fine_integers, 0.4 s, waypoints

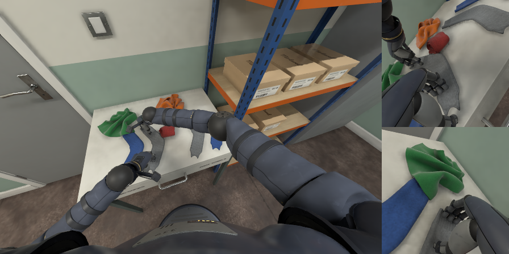R 586 211 816, 1 1 -100, 77 64 1, 46, tips 15 16 124, 21 77 125, 4 77 125, -13 78 122, -28 80 109. L 365 164 815, 2 0 -100, -99 17 -2, 52, tips 14 -13 125, 21 -80 125, 4 -80 125, -13 -81 122, -28 -82 109. Base. Head -5 52. Camera 124 -7 1408, 61 -5 -79, -9 -100 0
58633,21124,81606,13255,28445,196,4594,1507,1627,12428,2120,7732,12550,366,7711,12528,-1265,7795,12178,-2788,7993,10919,36460,16377,81537,-20126,23913,-267,5202,1436,-1298,12459,2106,-8002,12548,371,-7998,12535,-1256,-8076,12182,-2793,-8217,10930,0,0,0,-876,9069

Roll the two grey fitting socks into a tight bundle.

58450,20901,81400,13255,28412,180,3167,1506,2334,12433,2118,6911,12551,368,6888,12527,-1263,6874,12183,-2793,7151,10919,36793,16352,81229,-20127,23908,-184,3943,1536,-1798,12459,2102,-7222,12553,373,-7194,12532,-1254,-7254,12186,-2796,-7368,10930,-1,-1,-5,-860,9070
